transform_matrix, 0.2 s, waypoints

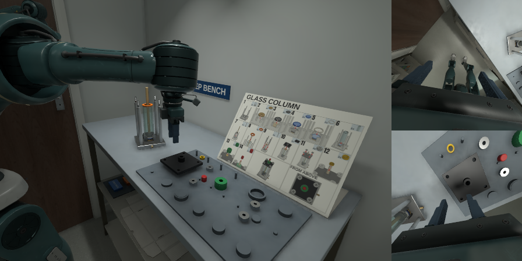R 355 -429 118, 0 0 -100, -80 -60 0, 46. L 393 137 338, 0 0 -100, 0 -100 0, 110. Base. Camera -299 -676 412, 91 22 -36, 25 -97 3
right matrix: 0.601 -0.800 0.004 0.355 -0.800 -0.601 -0.002 -0.429 0.004 -0.002 -1.000 0.118; gripper: 0.046
left matrix: 1.000 0.001 0.000 0.393 0.001 -1.000 -0.001 0.137 0.000 0.001 -1.000 0.338; gripper: 0.110
base: 0.000 0.000 0.000

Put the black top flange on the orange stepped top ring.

right matrix: 0.601 -0.800 0.004 0.342 -0.800 -0.601 -0.002 -0.457 0.004 -0.002 -1.000 0.095
left matrix: 1.000 0.001 0.000 0.393 0.001 -1.000 0.000 0.137 0.000 0.000 -1.000 0.338
